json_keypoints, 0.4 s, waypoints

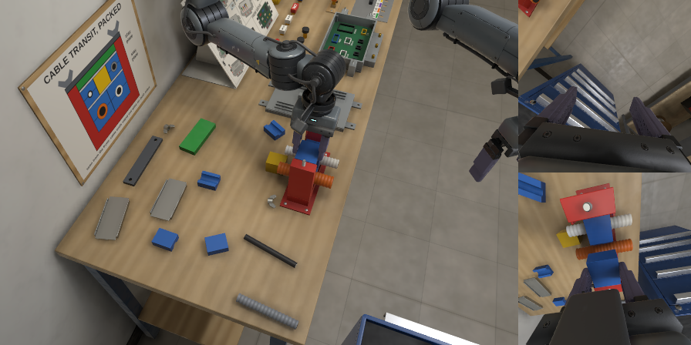R 389 -97 158, 12 -8 -99, 58 82 0, 50. L 610 197 276, 0 0 -100, 0 100 0, 94. Base. Camera 926 -366 894, -56 15 -81, 27 96 0
{"right": {"points": [374.7, -87.3, 276.6, 368.6, -125.5, 157.8, 409.0, -68.7, 157.9]}, "left": {"points": [610.3, 196.9, 396.2, 610.3, 254.0, 276.3, 610.3, 140.0, 276.2]}, "base": [0.0, 0.0, 0.000]}

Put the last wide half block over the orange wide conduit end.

{"right": {"points": [375.8, -87.9, 228.0, 372.7, -122.1, 109.2, 407.3, -73.5, 109.3]}, "left": {"points": [610.5, 196.8, 396.3, 610.5, 253.8, 276.3, 610.5, 139.8, 276.3]}}
